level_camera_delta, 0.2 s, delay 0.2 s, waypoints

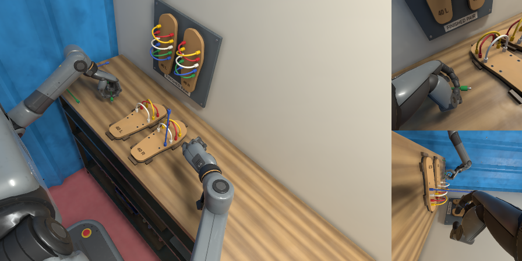R 113 642 476, 31 50 81, -82 -30 49, 8, tips 17 29 108, 25 64 109, 6 44 75, -13 40 67. L -258 746 785, 13 94 -31, -75 -11 -65, 0, tips 18 -37 108, 24 -51 109, 6 -45 63, -14 -43 56. Base. Camera 779, 12 75 65, 99 -15 0

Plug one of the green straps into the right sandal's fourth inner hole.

R499501500500500500501t500499500i500501500m500501500r500500499 L530450500529526479500t501487493i499513492m500500500r500499500 B500500500
